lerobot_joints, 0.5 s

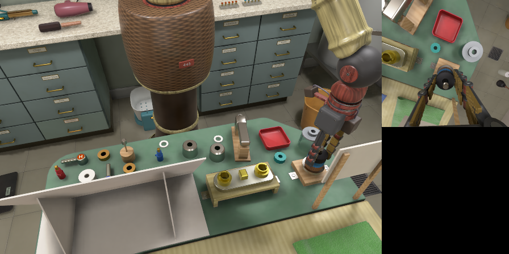R joints -13 52 23 61 0 44 0, 743 162 85, 0 0 -100, -23 97 0, 45. Torso joints 402. Base. Camera 1041 -316 682, -65 25 -72, 39 92 -3
{"j1.pos": -12.8, "j2.pos": 51.7, "j3.pos": 22.7, "j4.pos": 61.0, "j5.pos": -0.3, "j6.pos": 44.1, "j7.pos": -0.4, "grip.pos": 34, "t1.pos": 402.3, "forward.pos": 0.0, "left.pos": 0.0, "turn_left.pos": 0.0}

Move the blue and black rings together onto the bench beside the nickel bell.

{"j1.pos": -12.8, "j2.pos": 50.9, "j3.pos": 22.6, "j4.pos": 61.4, "j5.pos": -0.3, "j6.pos": 44.6, "j7.pos": -0.3, "grip.pos": 30, "t1.pos": 402.3, "forward.pos": 0.2, "left.pos": 0.1, "turn_left.pos": 0.0}
